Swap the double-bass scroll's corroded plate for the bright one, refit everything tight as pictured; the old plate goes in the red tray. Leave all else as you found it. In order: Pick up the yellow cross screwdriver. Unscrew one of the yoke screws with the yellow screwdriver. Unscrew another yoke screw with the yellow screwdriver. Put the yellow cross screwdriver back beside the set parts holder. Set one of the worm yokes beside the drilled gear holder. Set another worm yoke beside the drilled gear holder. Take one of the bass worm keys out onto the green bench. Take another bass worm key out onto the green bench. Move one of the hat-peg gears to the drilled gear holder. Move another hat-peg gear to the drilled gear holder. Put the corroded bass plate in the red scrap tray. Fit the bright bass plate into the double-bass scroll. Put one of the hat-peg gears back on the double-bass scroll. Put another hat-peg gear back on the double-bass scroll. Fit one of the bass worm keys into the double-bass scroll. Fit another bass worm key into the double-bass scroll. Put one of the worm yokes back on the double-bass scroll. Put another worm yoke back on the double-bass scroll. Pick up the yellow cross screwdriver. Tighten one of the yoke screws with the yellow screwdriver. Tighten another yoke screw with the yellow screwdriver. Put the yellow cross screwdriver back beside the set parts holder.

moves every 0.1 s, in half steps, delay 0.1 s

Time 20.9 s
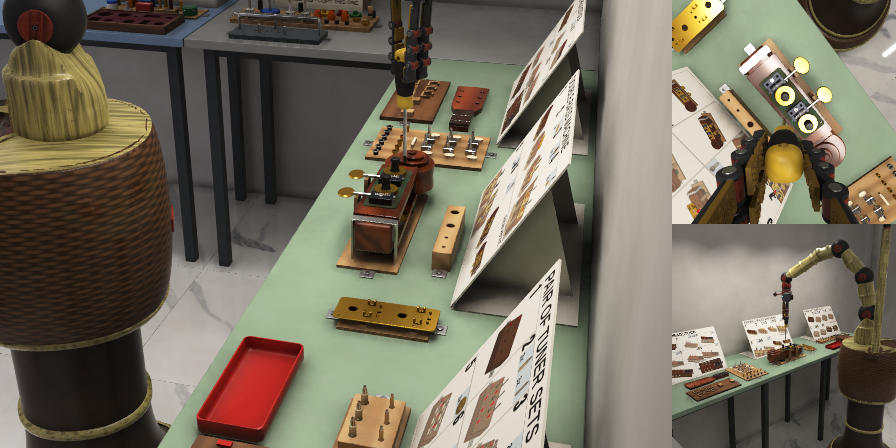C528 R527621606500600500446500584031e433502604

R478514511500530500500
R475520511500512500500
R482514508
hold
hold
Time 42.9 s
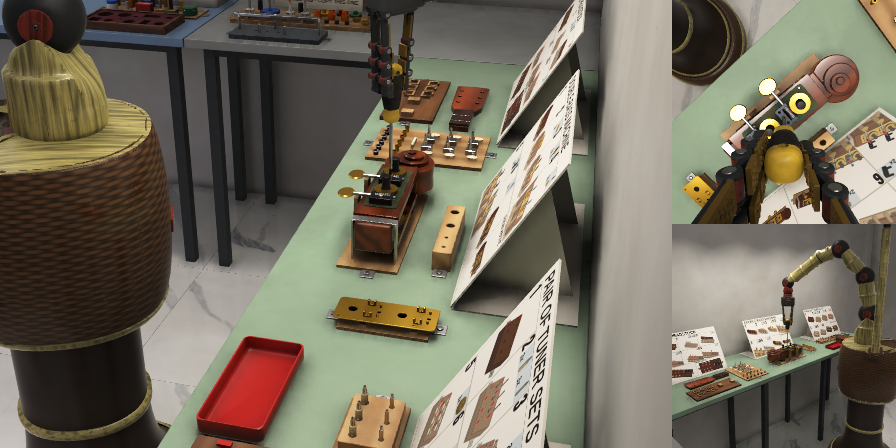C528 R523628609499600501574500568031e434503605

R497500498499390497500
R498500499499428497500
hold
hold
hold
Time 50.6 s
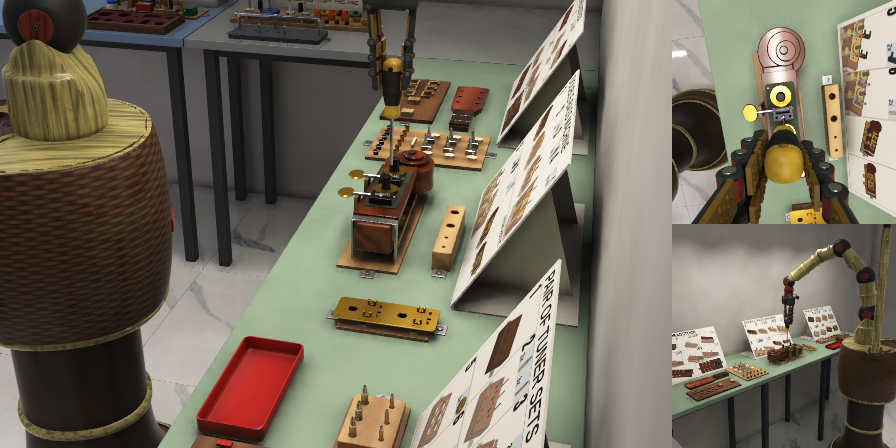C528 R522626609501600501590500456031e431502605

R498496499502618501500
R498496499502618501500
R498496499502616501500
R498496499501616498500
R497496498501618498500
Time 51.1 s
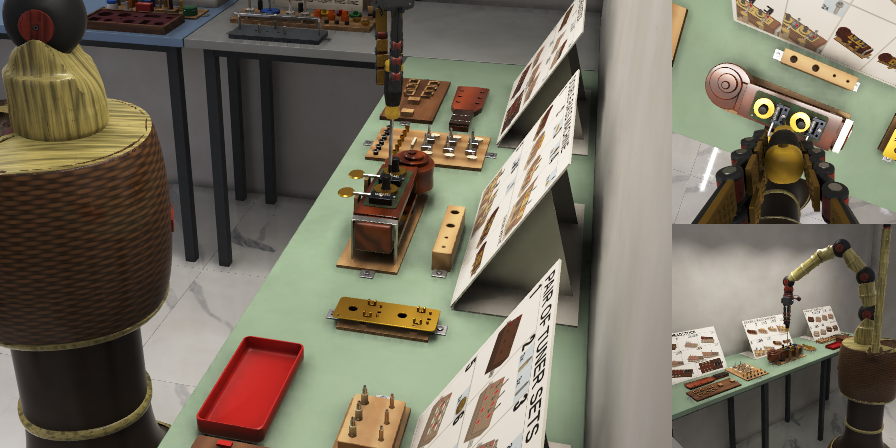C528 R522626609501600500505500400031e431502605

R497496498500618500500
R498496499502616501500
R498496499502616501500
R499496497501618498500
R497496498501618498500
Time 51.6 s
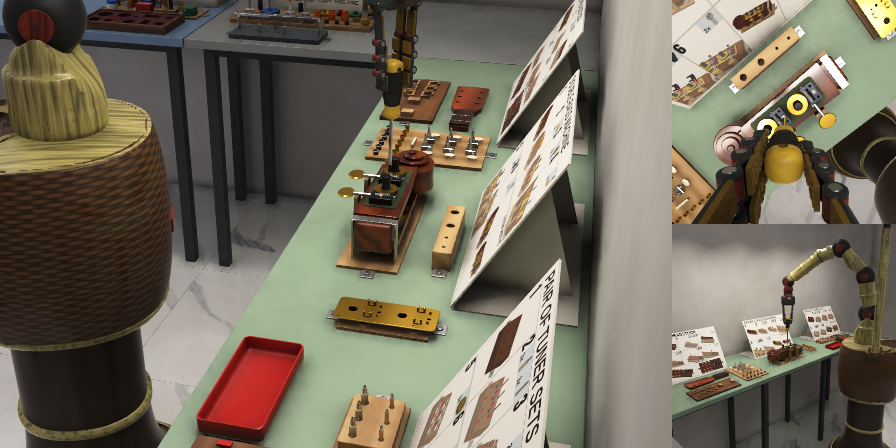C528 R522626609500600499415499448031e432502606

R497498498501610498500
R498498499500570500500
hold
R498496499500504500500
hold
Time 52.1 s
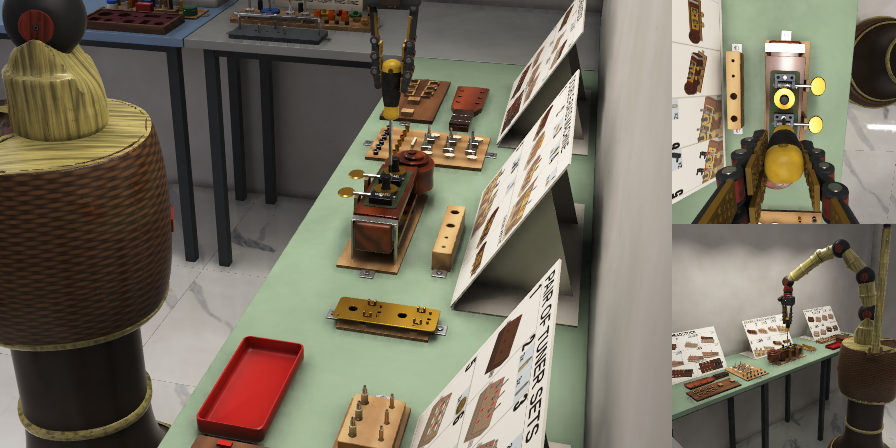C528 R522626609499600499402500519031e432502606

hold
hold
hold
R498500499
R498504499
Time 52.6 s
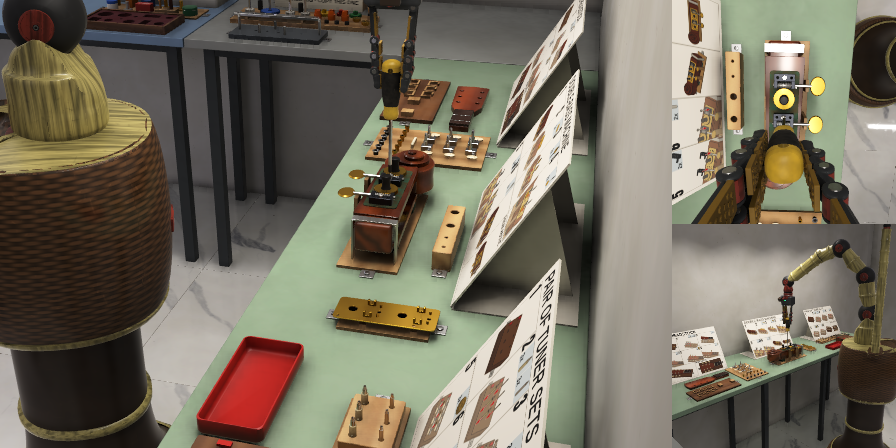C528 R522626609500600499402500520031e432502606

R498508499
R498508499500492500500
R498504499500454500500
R497500498500410500500
R497500498500386500500
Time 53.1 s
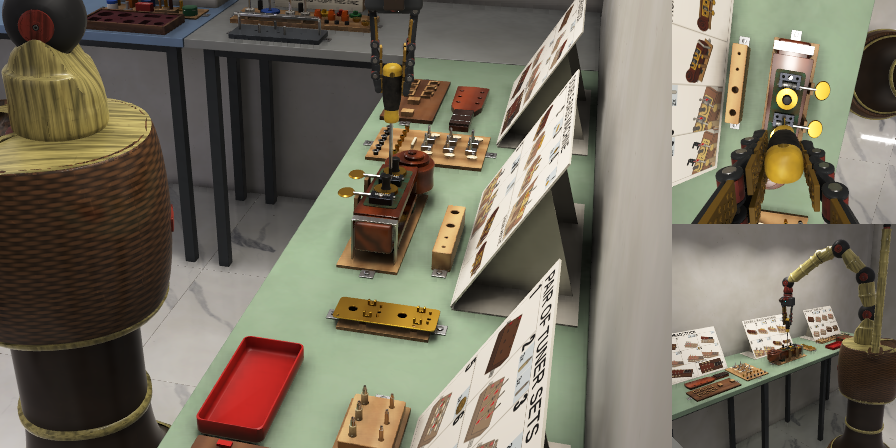C528 R522628609500600499400500497031e433503606

R498500499499382502500
R498502499497382501500
R498502499497382501500
R497502498500382500500
R497502498500382500500
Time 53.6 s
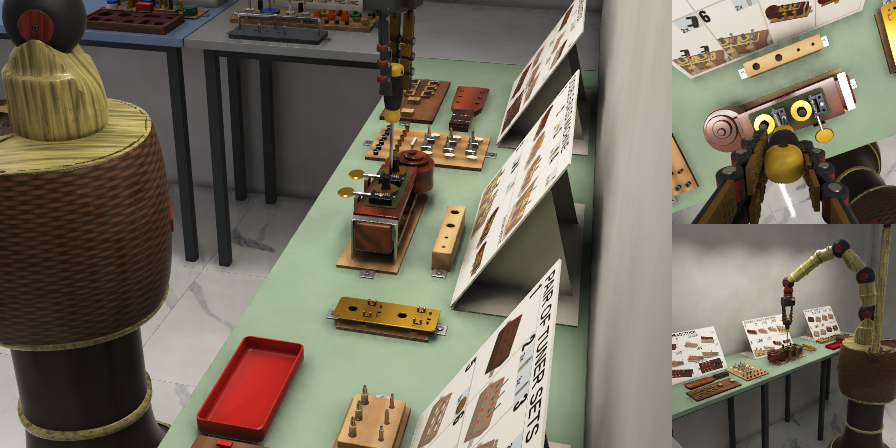C528 R522628610501600499454500411031e432503606

R497502498500382500500
R497502498497382501500
R498502499497382501500
R498502499498382499500
R497502498498380499500
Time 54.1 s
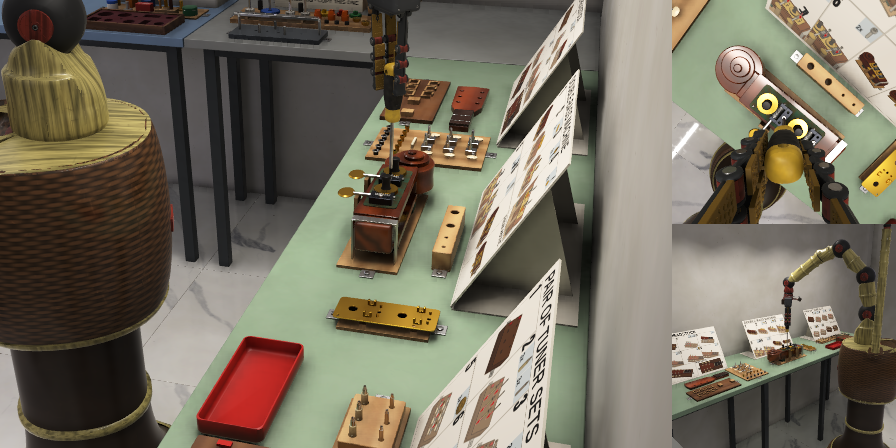C528 R522628610501600501555500417031e432503605

R497502498498380499500
R497502498498382499500
R497502498498382499500
R497502498498382499500
R498502499498382499500
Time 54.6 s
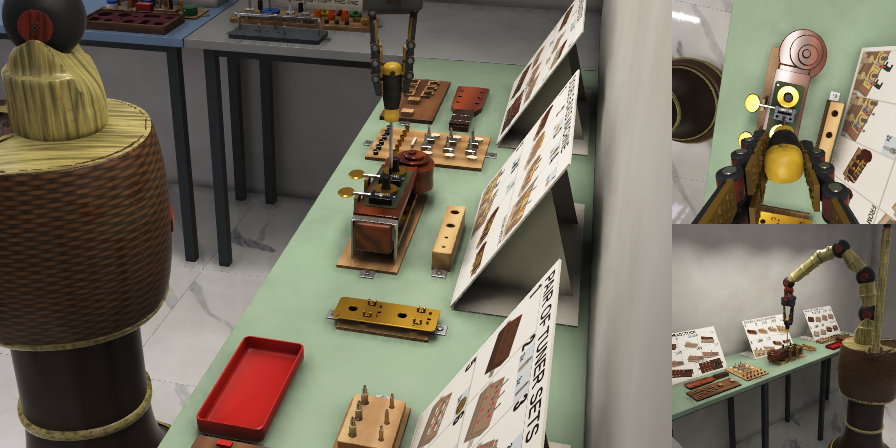C528 R522628609500600502600500509031e432503605

R498502499498382499500
R497502498498382499500
R497502498498382499500
R497502498498388499500
R497502498500428500500
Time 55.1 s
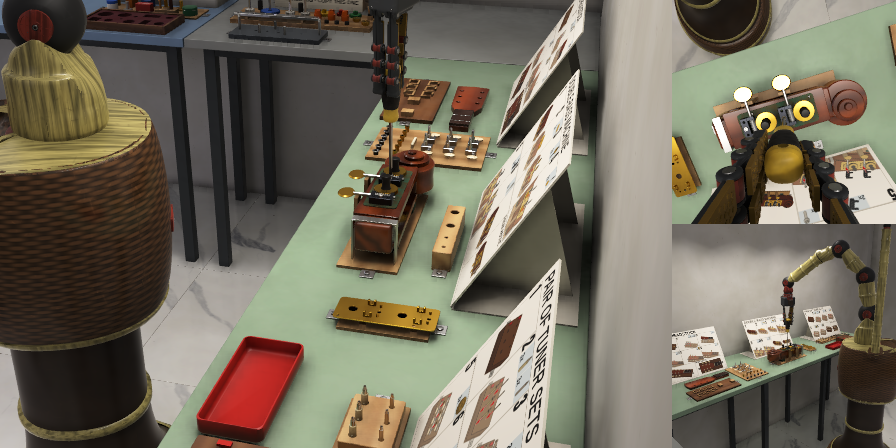C528 R522628609499600501541500591031e433503605

R497502498500472500500
hold
hold
R497482498
R497462498500506500500
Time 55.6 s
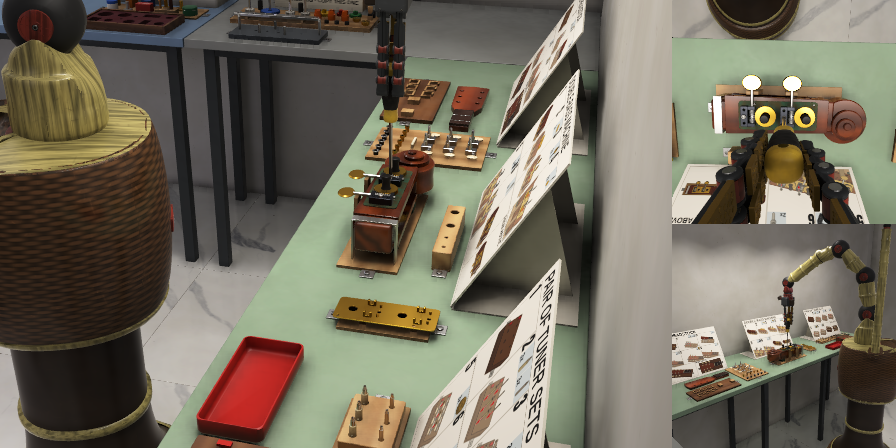C528 R522628609499600501520499598031e433503605

R498454496500524500500
R496462495500544500500
R496476491500572500500
R495488488500596500500
R496496486500610500500
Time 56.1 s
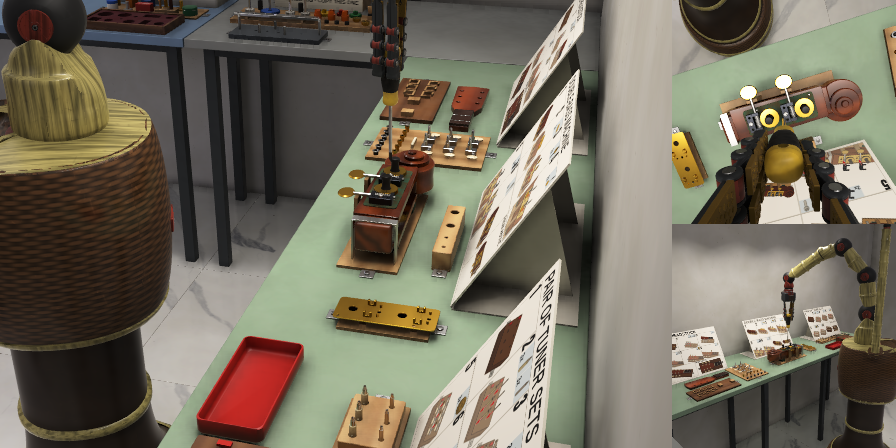C528 R522620608499600501557500582031e429501605

R496498486500614500500
R494498485501616498500
R494496485501616498500
R494496487502616501500
R494496487502616501500
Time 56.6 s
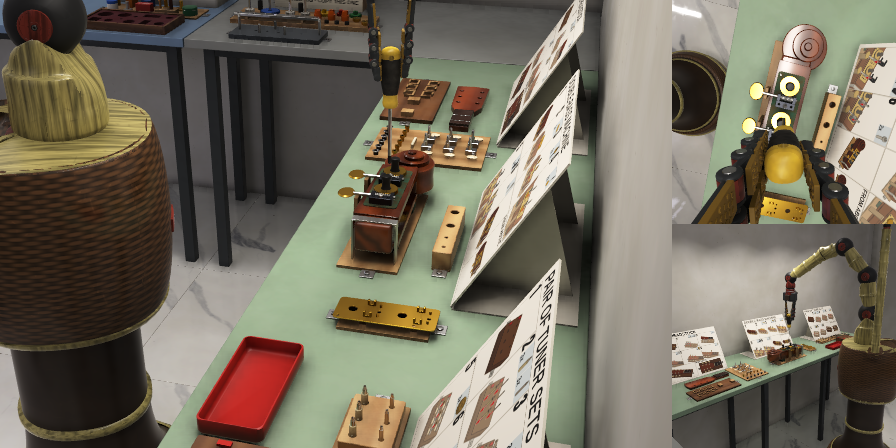C528 R521620605501600501600499491031e428500604

R494496485500616500500
R494496485500616500500
R496496486500616500500
R496496486500618500500
R496496486501618498500
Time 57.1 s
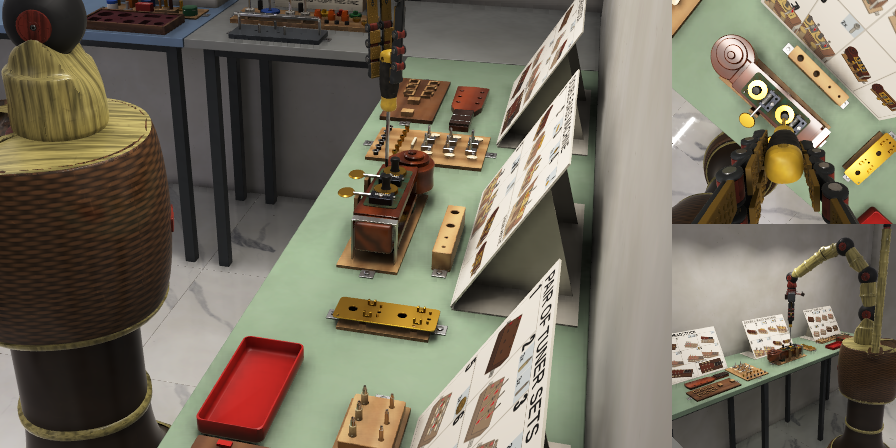C528 R520620601501600500541499409031e427500603

R494496487501616498500
R494496487503616499500
R494496485502616501500
R494498485502616501500
R496498486500616500500
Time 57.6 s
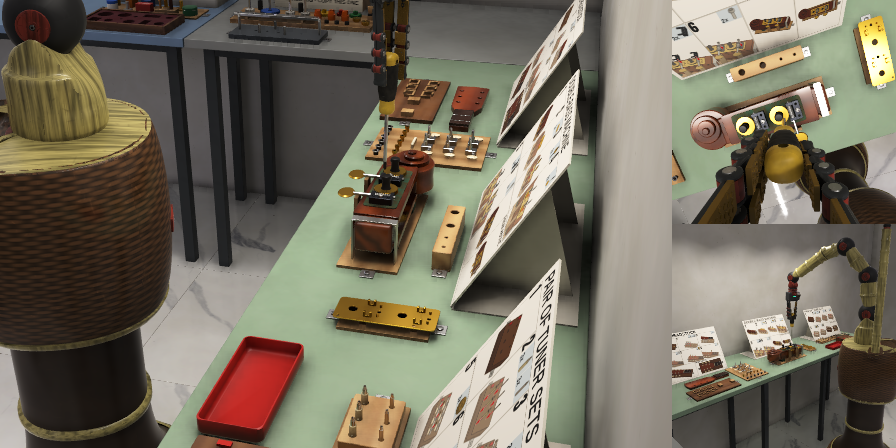C528 R519620598500600499440500420031e426500602

R494496487500618500500
R494496487500618500500
R494496487501616498500
R496496486501616498500
R495496488500616500500
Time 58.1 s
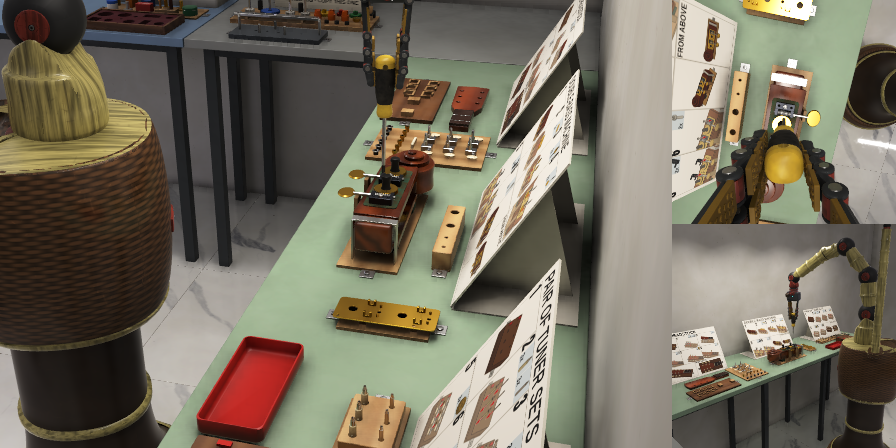C528 R518620595500600499401500514031e426500601

R494496487500616500500
R494496487500614500500
R495498488501610498500
R496504491501590498500
R497512494500566500500
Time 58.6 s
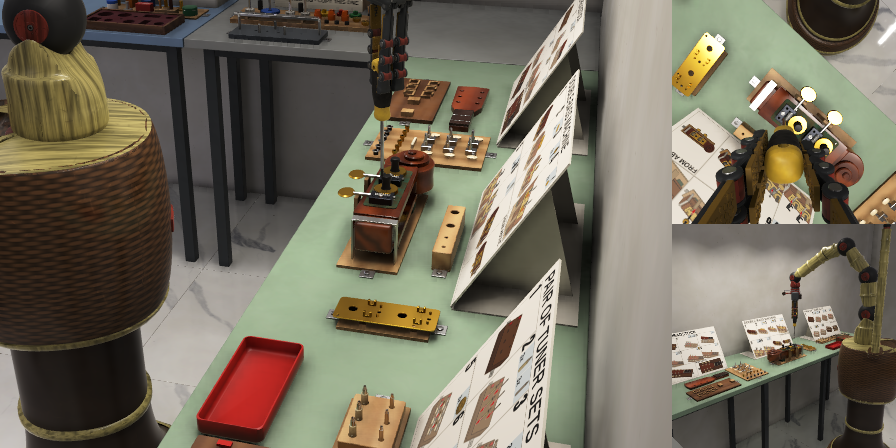C528 R518620592499600500461500592031e426500600

R498524496500536500500
R498530499500516500500
R497522498
hold
hold
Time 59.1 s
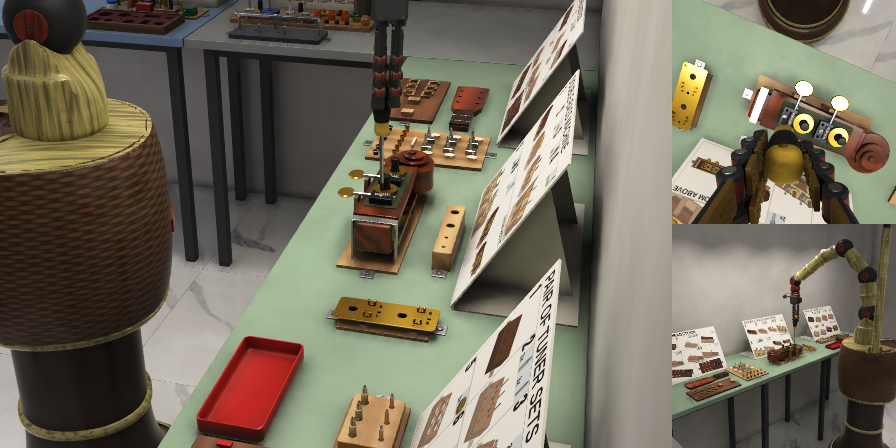C528 R518626591499600500484500599031e429501599

R497494501
hold
hold
R497504501
R496510502
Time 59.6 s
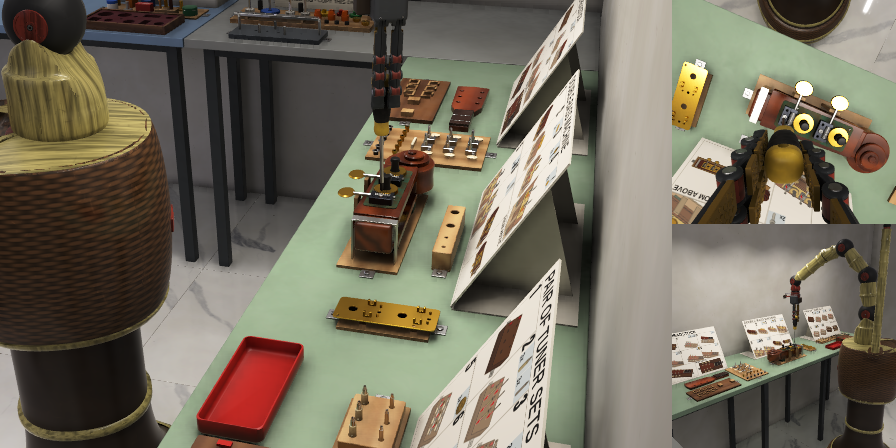C528 R518626591499600500484500599031e429501599

R496512502
R497510501500494500500
R498504499500454500500
R498504499500412500500
R500504500500390500500
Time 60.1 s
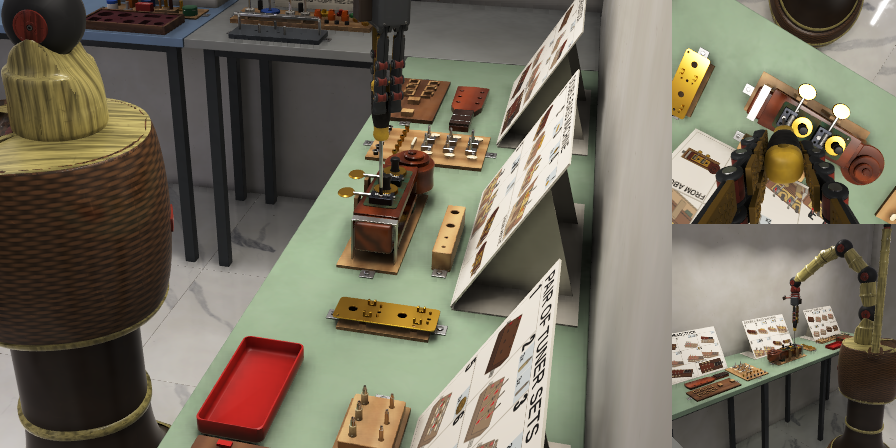C528 R517628591499600500463499593031e430502599

R497504501500386500500
R497504501500386500500
R496504500501386498500
R497504498500386500500
R497502498500386500500
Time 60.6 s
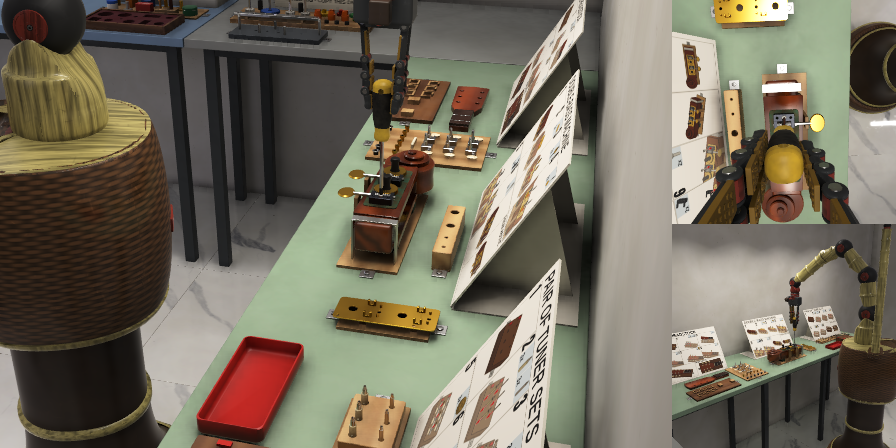C528 R518629591499600499401499516031e430502599

R498502499500386500500
R497502501500386500500
R497502501498386499500
R496502500498384499500
R497502498500386500500
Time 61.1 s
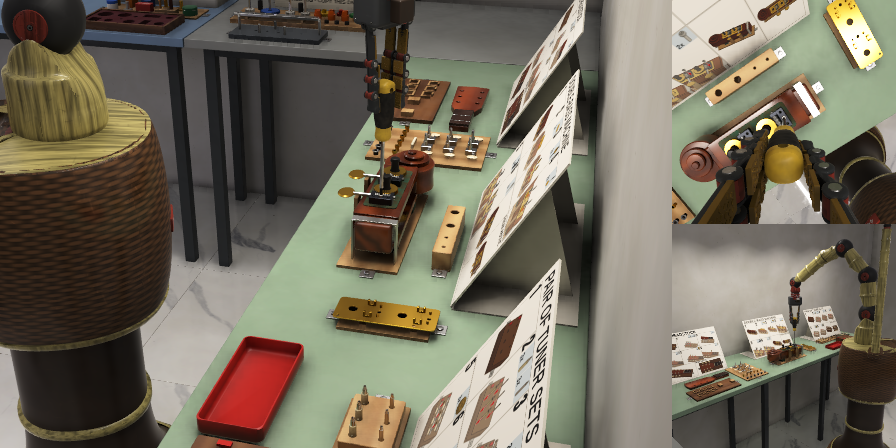C528 R518629591500600499436499424031e429502599

R499502497500386500500
R498502499500386500500
R498502499498386499500
R497502501498386499500
R498502499498386499500
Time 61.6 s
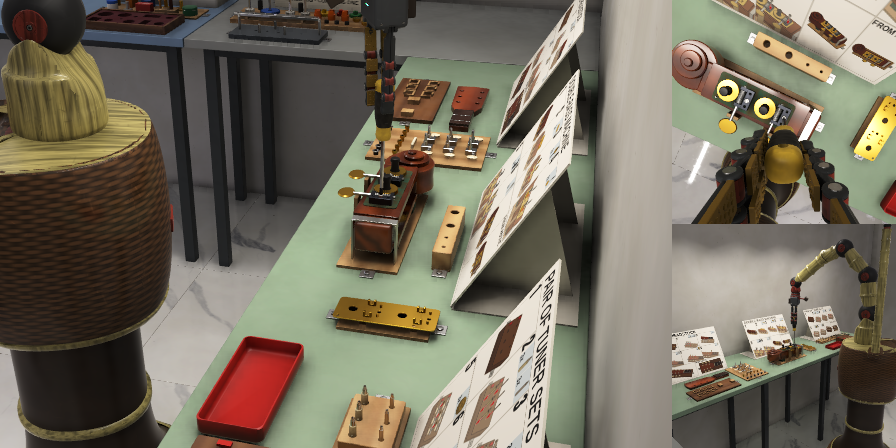C528 R518629591501600500533500406031e429502599

R498502499498386499500
R497502498498386499500
R497502498498386499500
R498502499498386499500
R498502499498386499500
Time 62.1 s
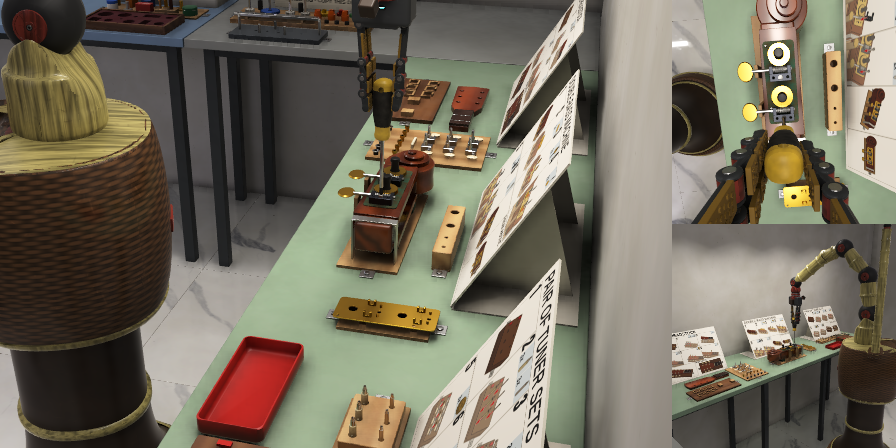C528 R518629591500600501598500480031e429502599

R498502499498386499500
R497502498499386497500
R497502498499386497500
R498502499499386497500
R498502499498394499500
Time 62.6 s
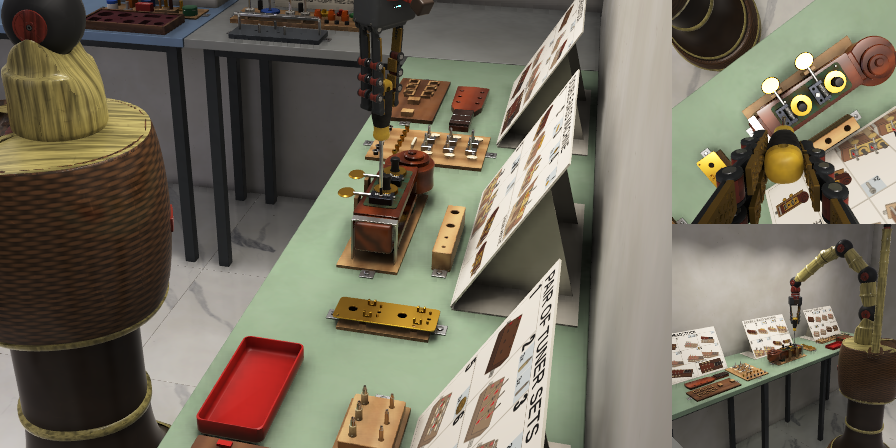C528 R517629591499600501567500574031e430502599

R498502499501432498500
R498502499501474498500
hold
hold
R497494501
R497488501500508500500
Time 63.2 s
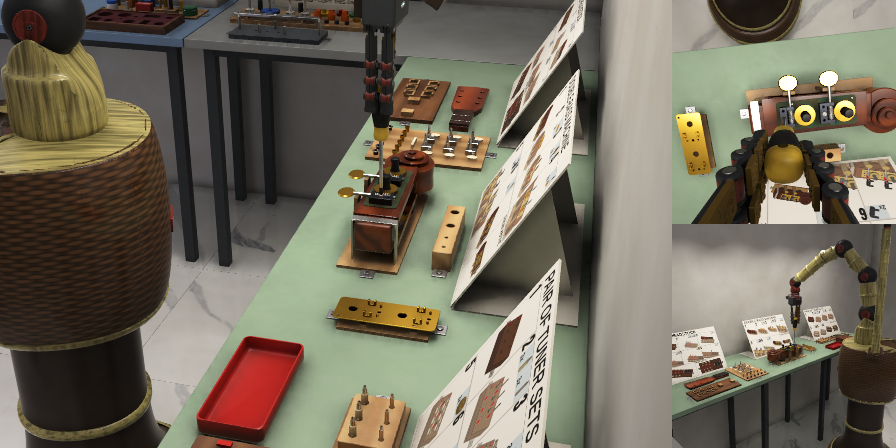C528 R518629591498600501533500595031e430502599

R498486499500548500500
R498488499501592498500
R497494498501614498500
R496496500500616500500
R497498501500616500500
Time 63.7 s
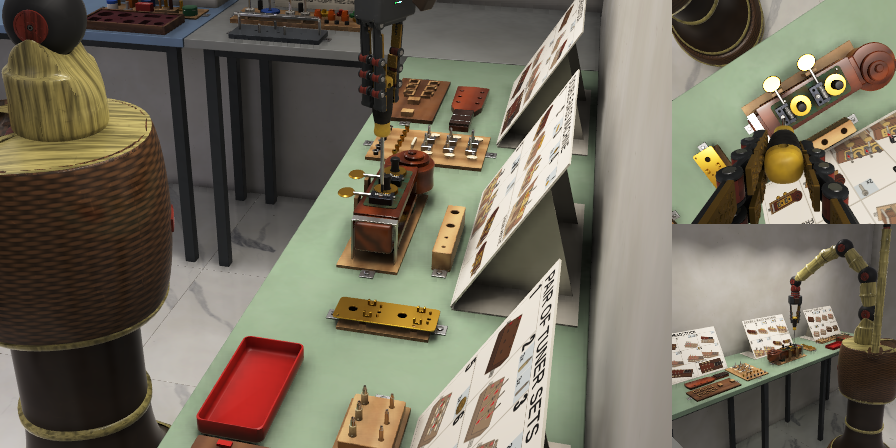C528 R518627591500600501577499563031e429502599

R500498500500616500500
R498496499500616500500
R497496498500616500500
R496496500500618500500
R497498501500618500500
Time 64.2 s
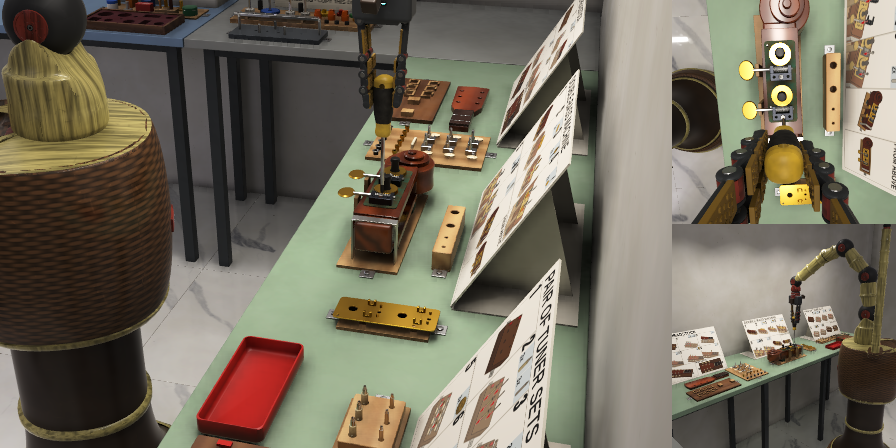C528 R518627591501600501593500463031e428501599

R497496501500618500500
R498496499501616498500
R498496499501616498500
R497496501503618499500
R497496501502618501500
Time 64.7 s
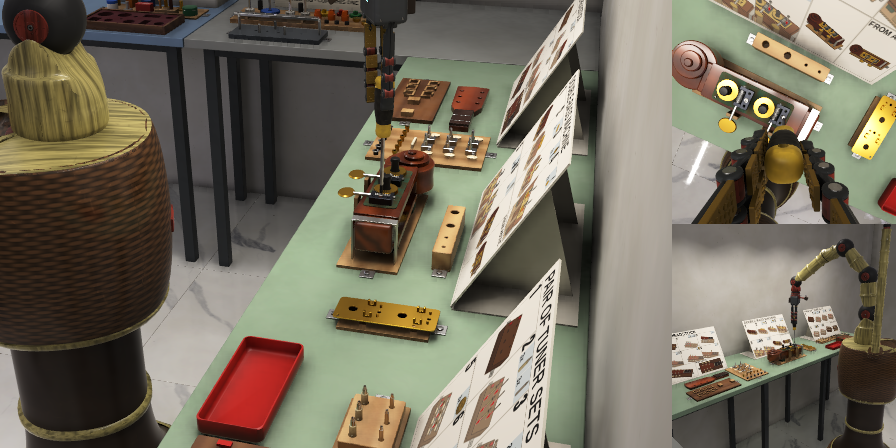C528 R518627591501600499512499401031e428501599

R498496499500616500500
R498498499500616500500
R497498501501618498500
R496496500501618498500
R496496500500616500500
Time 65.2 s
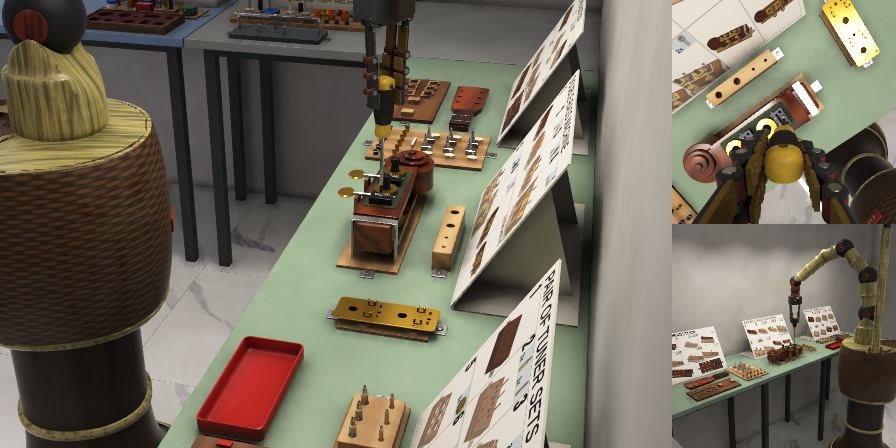C528 R518627591500600499419499442031e428502599

R498496499500616500500
R500498500500610500500
R498496499500570500500
R497496501501526498500
R497494501501504498500
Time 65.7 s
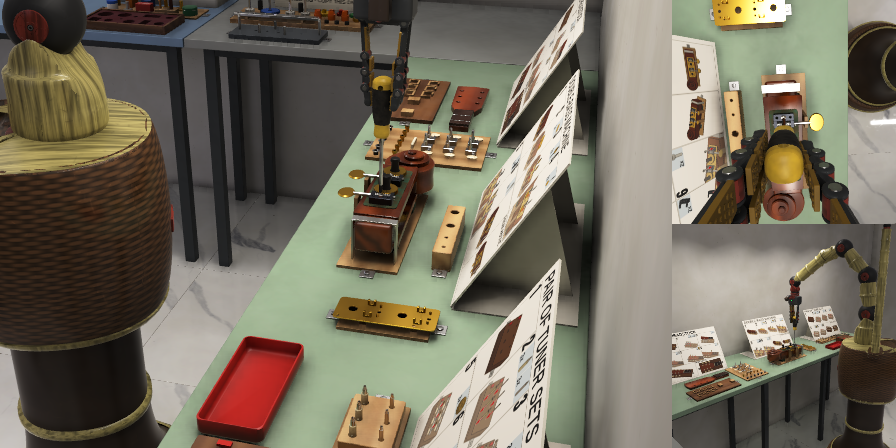C528 R518627591498600499405499531031e429502599

Re516496500
hold
R498498499
R498498499
R498500499
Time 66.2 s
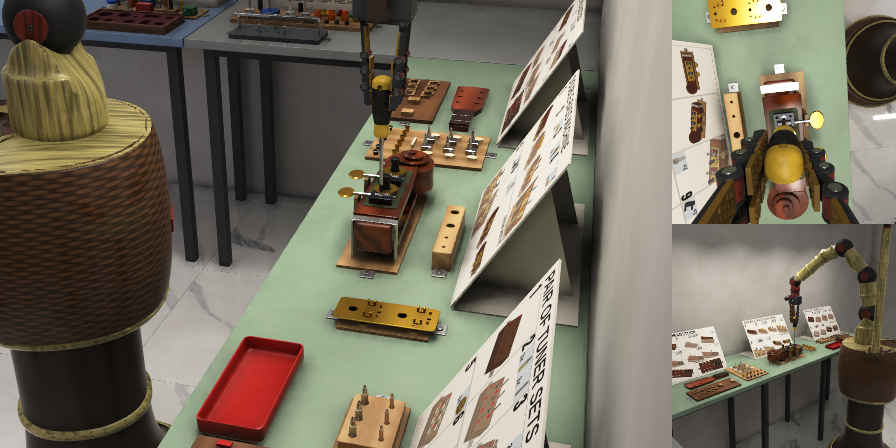C528 R518627591499600499405499532031e429501599

R498504499
R498506499500502500500
R498506499500494500500
R497504501500452500500
R499502502500408500500
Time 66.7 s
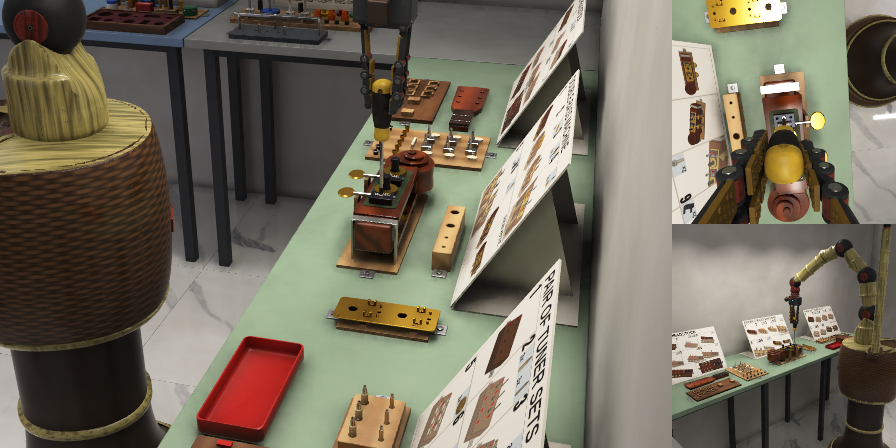C528 R518629591499600499405499531031e430502599

R499502502500386500500
R497502501500382500500
R498502499500382500500
R498502499500382500500
R498502499500382500500
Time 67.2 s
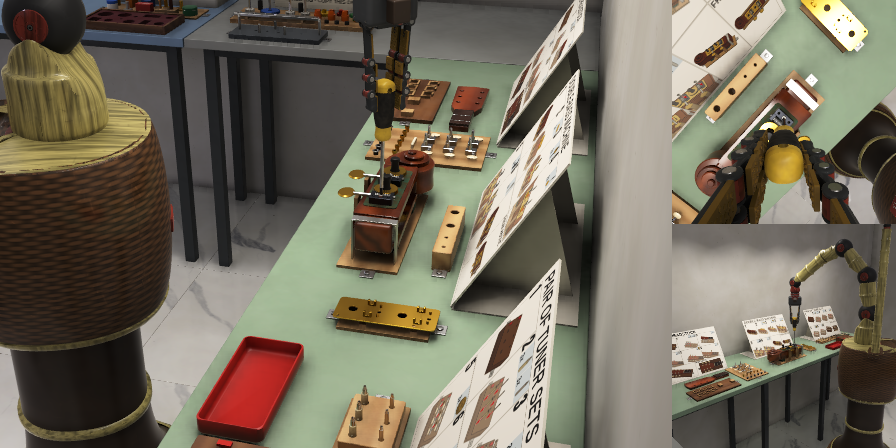C528 R518629591500600499419499441031e430502599

R498502499500382500500
R496502500500380500500
R496502500500380500500
R497502501498382499500
R498502499500382500500
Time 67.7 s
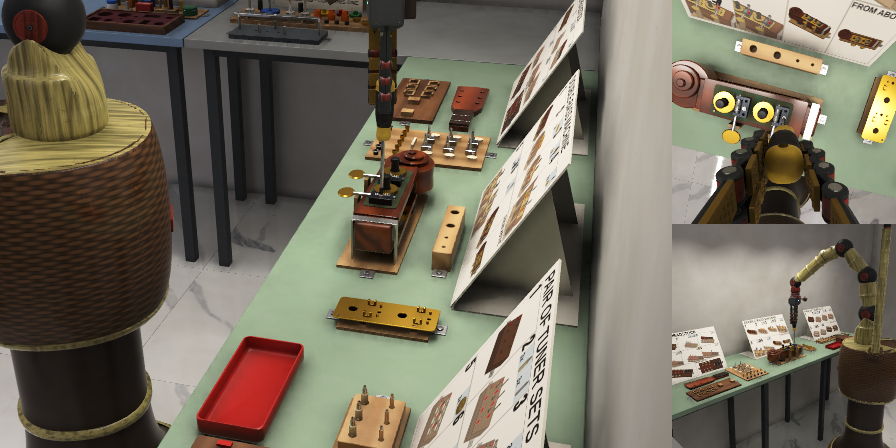C528 R518629591500600500514500401031e430502599

R498502499500382500500
R498502499500382500500
R497502501498382499500
R496502500499382497500
R497502498501382498500
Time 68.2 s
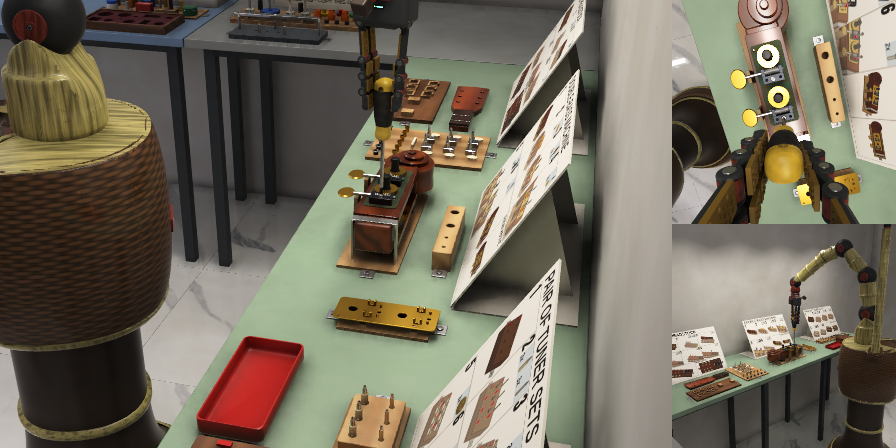C528 R518628591499600501593501464031e430502599

R498502499500380500500
R498502499498380499500
R497502501499382497500
R497502498501382498500
R498502499501390498500
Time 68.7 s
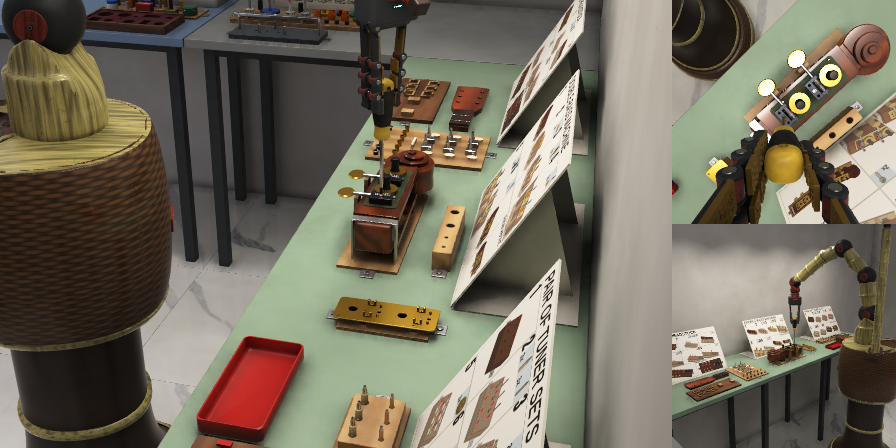C528 R518628591498600501576501565031e431502599

R498502499501428498500
R497502501
hold
hold
R497494501
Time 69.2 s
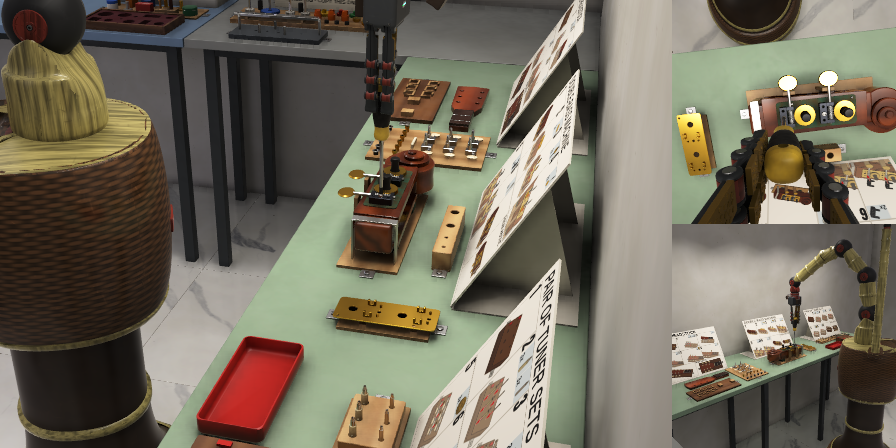C528 R518628591498600501533500594031e431502599

R497486501501508498500
R497484501501548498500
R496490500500590500500
R497496498500612500500
R498498499500616500500
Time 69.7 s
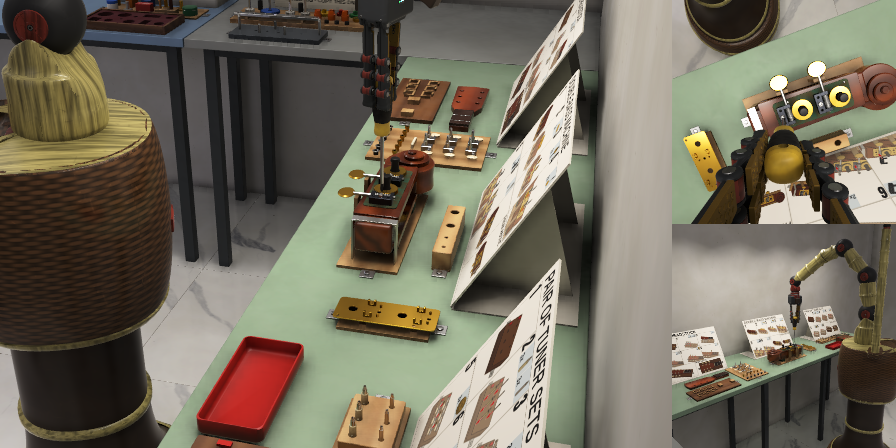C528 R518627591499600501562500578031e429501599

R498496499500616500500
R498496499500616500500
R498496499498618499500
R496496500500618500500
R497496501500616500500
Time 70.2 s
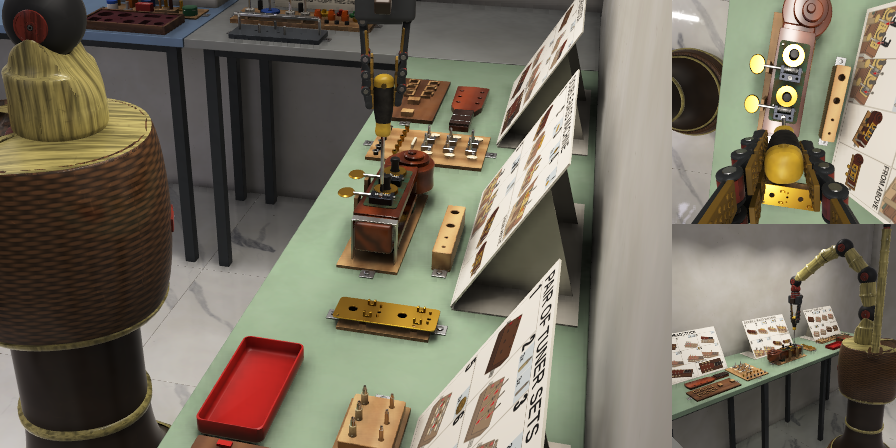C528 R518627591500600501599500483031e429501599

R498496499500616500500
R498498499500618500500
R497496501500618500500
R497496501500616500500
R498496499501616498500
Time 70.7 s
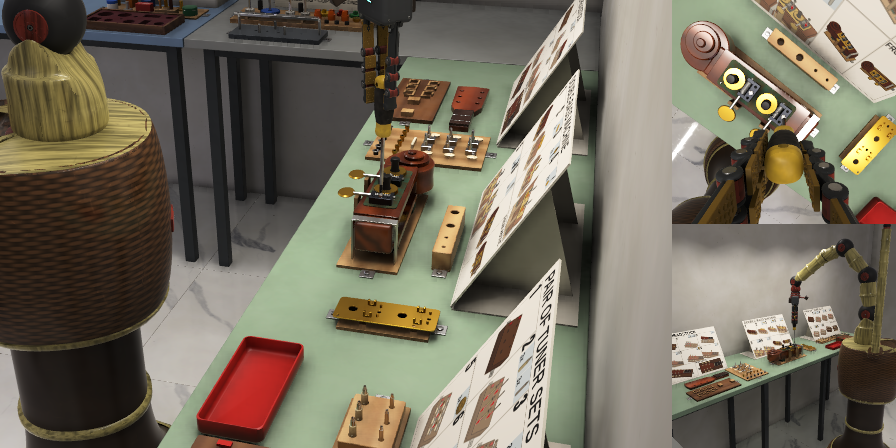C528 R518627591500600500533500406031e428501599

R498496499501618498500
R497496501500618500500
R497496501500616500500
R498498499500616500500
R498496499500618500500
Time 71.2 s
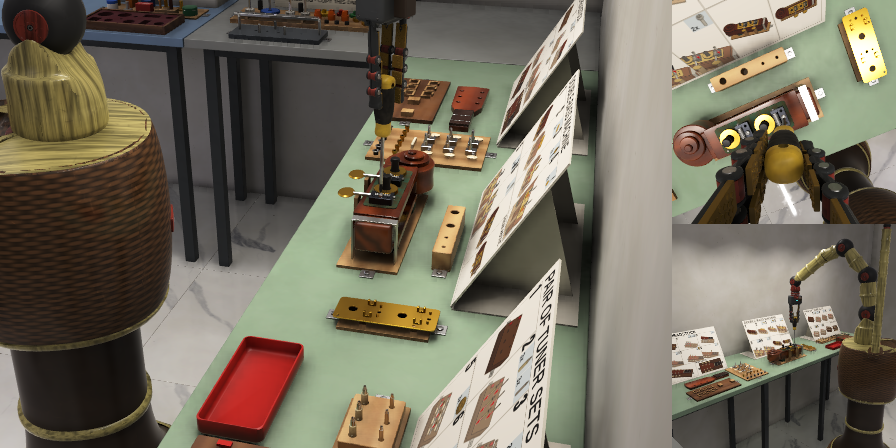C528 R518627591500600499433499426031e429501599

R497496501500618500500
R497496501501618498500
R496496500499608497500
R497496498500570500500
R498496499500526500500
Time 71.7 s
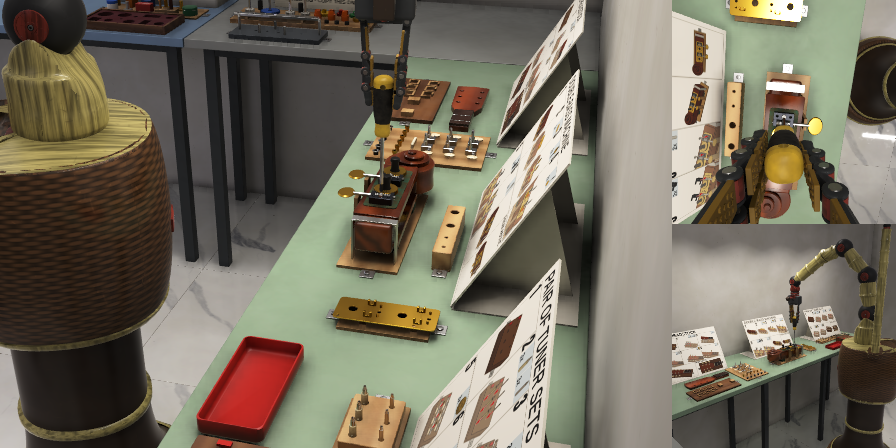C528 R518627591499600499402499521031e429502599

R500498500500504500500
Re511494501
hold
hold
R497500498
